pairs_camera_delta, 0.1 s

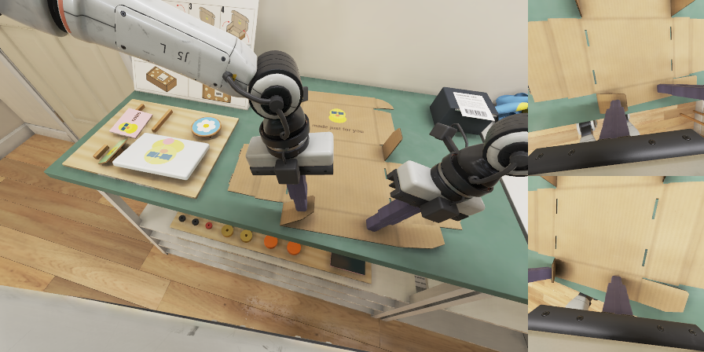R 231 100 476, -29 53 79, 94 32 13, 0. L 76 56 459, 24 63 74, 95 -1 -31, 0. Base. Head 9 53. Camera 1233, 0 -61 -79

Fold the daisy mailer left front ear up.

R: position x=+1 y=+6 z=+8 rotation rx=-0.3 ry=+0.1 rz=-0.1 grip=+1 | L: position x=+12 y=+15 z=+17 rotation rx=-0.5 ry=+1.8 rz=-1.3 | base forward=+0 left=+0 turn_left=+0.0
